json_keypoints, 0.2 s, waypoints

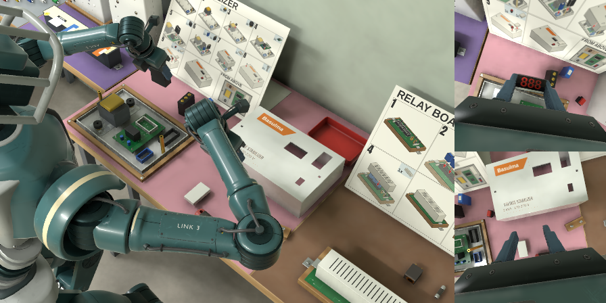R 446 -221 172, 42 0 -91, 1 -100 0, 51. L 564 155 130, 40 4 -92, 11 -99 1, 51. Base. Camera -221 -814 1214, 48 44 -76, 67 -74 0
{"right": {"points": [395.8, -220.4, 281.3, 445.9, -185.0, 172.2, 446.3, -256.2, 172.5]}, "left": {"points": [516.0, 150.6, 239.8, 567.7, 120.1, 130.0, 559.6, 190.8, 129.6]}, "base": [0.0, 0.0, 0.000]}

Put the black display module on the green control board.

{"right": {"points": [395.6, -220.4, 281.4, 445.7, -185.1, 172.3, 446.2, -256.2, 172.6]}, "left": {"points": [473.1, 134.5, 245.8, 523.1, 106.7, 136.0, 518.8, 167.8, 135.6]}}
